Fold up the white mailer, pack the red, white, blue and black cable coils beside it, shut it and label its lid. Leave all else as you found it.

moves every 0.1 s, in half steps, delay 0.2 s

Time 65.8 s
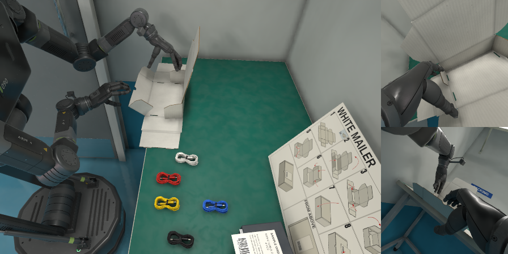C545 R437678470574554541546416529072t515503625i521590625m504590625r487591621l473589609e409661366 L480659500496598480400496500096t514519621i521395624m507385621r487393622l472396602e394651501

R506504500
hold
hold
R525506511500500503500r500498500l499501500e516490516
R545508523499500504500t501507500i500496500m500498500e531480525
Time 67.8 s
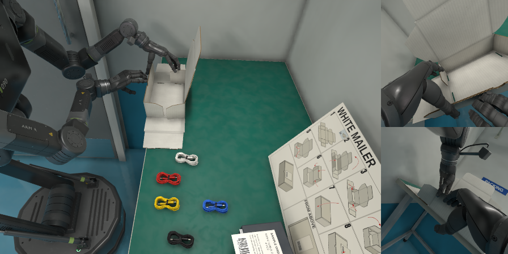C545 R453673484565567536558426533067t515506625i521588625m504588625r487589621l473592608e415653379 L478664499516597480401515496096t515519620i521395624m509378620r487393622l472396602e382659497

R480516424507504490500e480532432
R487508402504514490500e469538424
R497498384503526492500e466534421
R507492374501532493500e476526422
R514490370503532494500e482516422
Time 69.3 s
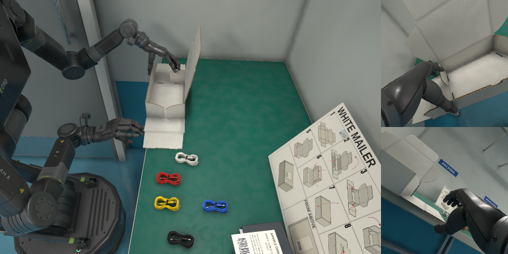C545 R461674410585553505553415503067t515506625i521588625m504588625r487589621l472591609e407661328 L479664499516597481401516496096t515512623i521395624m508379620r487393622l472396602e381659497

hold
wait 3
R504500504
hold
hold
hold
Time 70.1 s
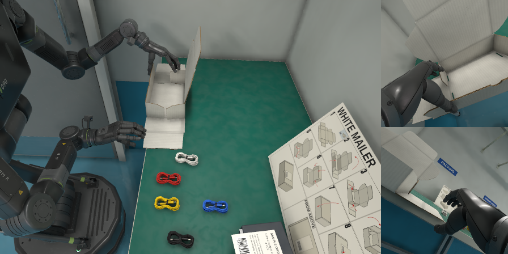C545 R462675409585553504553415502067t515506625i521588625m504588625r487589621l472591609e408660328 L479664499516597481401516496096t515511623i521395624m508379620r487393622l472396602e381659497

R528506497500498500500 L499538496
R554508494500496500500 L496538496
R568498492499494501500 L493536496t498510496
R561480496499494504500 L493536496t498515493
R541448504500496508500e533478490 Lt498516492
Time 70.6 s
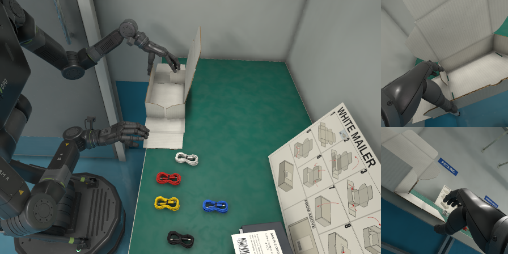C545 R467676408585553505552415503067t515506625i521588625m504588625r487589621l472591609e409659327 L478664499516597481401516496096t515511623i521395624m508377619r487393622l472396602e381659497

R521418513499500513500e533480501 Lt499507496
R514400525499500516500e535484518 Lt501496502
R511402540499500518500t501504500e537488540
R511410554499502521500t501504500e541492567
R513418566499504521500t501505500e541492589
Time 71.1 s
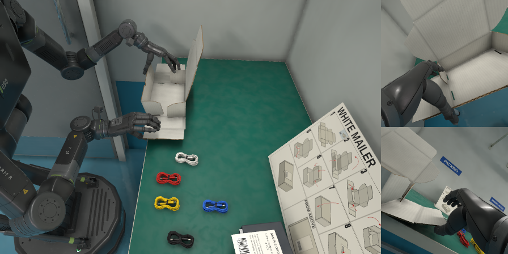C545 R475662410580559506559419505070t514503624i521588625m504588625r487589621l472591609e417655326 L477664499516597481401515496096t513527616i521395624m508372618r487393622l472396602e380659497

R513434575500504520500e535490600
R514446579499504518500e530486606
R515460578500506517500t502503500r500499500e523482605
R517470579500506517500t502502500
R517484579500504520500e518472595
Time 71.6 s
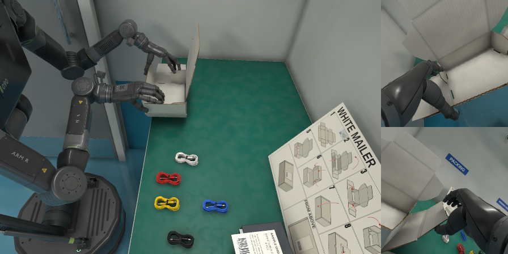C545 R477645425570572504571430504067t514506624i521588625m504588625r487589621l472591609e426652347 L477665499515597480401515496096t514523618i521395624m508371617r487393622l472396602e380659497

R517498579499500524500e527458581
R518512569499496533500e537448559
R520522557497488540500t502500500e541444535
R517534531496474538500e542454489
R513540510496458530500t506500501e541466442
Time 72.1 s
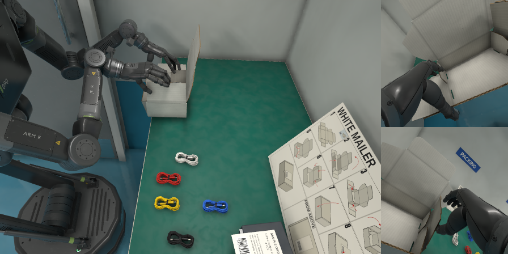C545 R480642444555584502584445503066t514507624i521588625m504588625r487588621l472591609e432644368 L477665499515597480401515496096t514523618i521395624m508371617r487393622l472396602e380659497

R508538489499446516500t507500501e533482402
R504530476501438504500t507500501
R503526469504434499500e500508378
R503524469506432494500t499499500i501498500e493506383
R504528470510436490500t497499499e490498388
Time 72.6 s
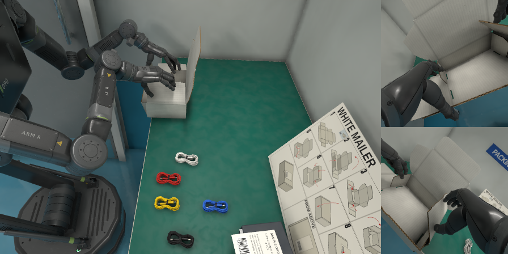C545 R481649446535593514586463536067t517506625i520590625m504588625r487588621l472591609e440636354 L477665499515597480401515496096t514523618i521395624m508371617r487393622l472396602e380659497

R506530472514444486500i501497500
R506534477521458482500t498500500
R506534483527474479500t499500500
R503528492520488486500
Ri501497501
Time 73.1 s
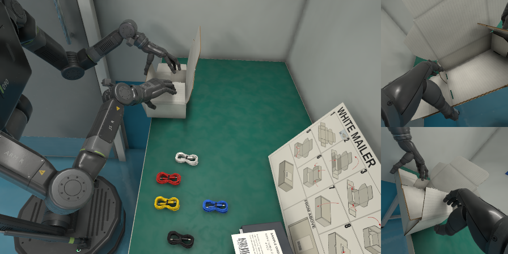C545 R482655440532587538555450567068t515506624i521589625m504588625r487588621l472591609e437637329 L477665499515597480401514496096t514523618i521395624m508371617r487393622l472396602e380659497

hold
hold
R506506503497500500500
R504508507497498500500t500505500i500495500m500496500r500495500l500496501
R508510517494496500500t500506500i500496500m500495500l500495501
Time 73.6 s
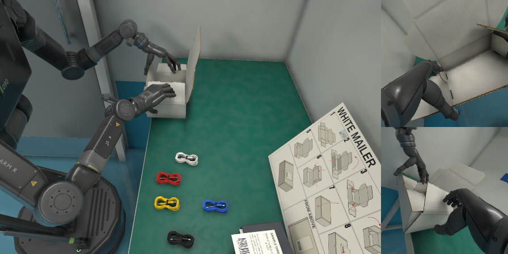C545 R482657439535580548548441564068t515506624i521589626m504588625r487588621l472591609e432641325 L477665498515597480401514496096t513523618i521395624m508371617r487393622l472396602e380659497

R508512528492494503500t500506500m500495500r500495500
R511514534489494503500t500505500i500496500m500495500r500495500l500496500
R510514533486492503500t500504500i500496500m500495500r500495500
R508518528482488499500t500504500i501496500m500495500r500495500l500497499
R508520523473482496500t500504500i501495500m500495500r500495500l500497499
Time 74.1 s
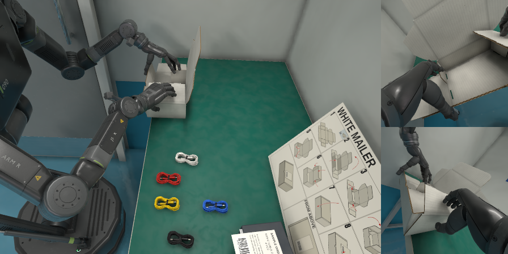C545 R483659443533582546546443568056t515512624i520584626m504583625r487582621l473585610e436638328 L477665498515597480401514496096t513523618i521395624m508371617r487393622l472396602e380659497

R507526518465478493500t500504500i501495500m501496501r500495500l500496500
R507530513459476490500t500499500i500495500m501496501r500495500l500494500
R504538510458476486500i500495500m501502501r500495500l500494500
R506544506455480483500t501504500i500498500m500500501r500498500
R506552503452486480500t501508499i500496499m500499500
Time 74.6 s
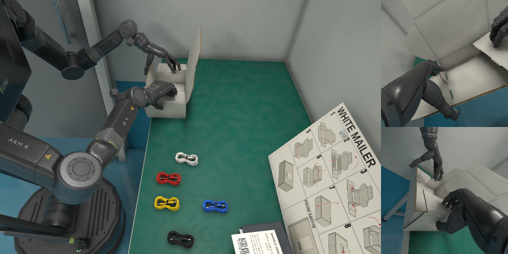C545 R484662447532589532532458585048t515515624i521578625m504577625r487574621l473579609e446624335 L477665498515597480401514496096t513523618i521395624m508371617r487393622l472396602e380659497

R506562500449488477500e517466554
R507574496449490477500i501493500e513474558 Lt501500501
R508580492452492480500
R508580486466494489500
R508504503504502507500t499509500i505487501 L510506504499500501500
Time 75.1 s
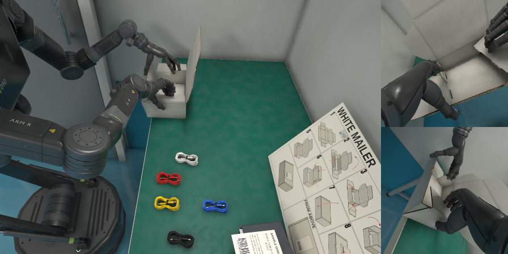C545 R485664449548587510513481597051t517515624i517585624m502577623r487572621l473575609e452612344 L477665498515597480401514496096t514521619i521395624m508370617r487393622l472396602e380659497

Lt501500500
Rt499511499i505485500m502497501 Lt500498501m497520508
Rt499508499i502489500m501498500 Lt499496502m499512505
Lm499510504
R497512500494498500500
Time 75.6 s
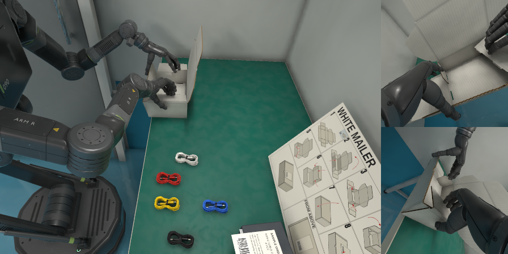C545 R486664449550586511512481597052t517514625i519585625m503577625r487572621l473575609e452613344 L478664499518596480402517496096t515523618i521395624m506378620r487393622l472396602e380660497

R496522496493498499500
R496530493490498499500
R496540490487498499500
R494548489487498499500
R496558487486498500500
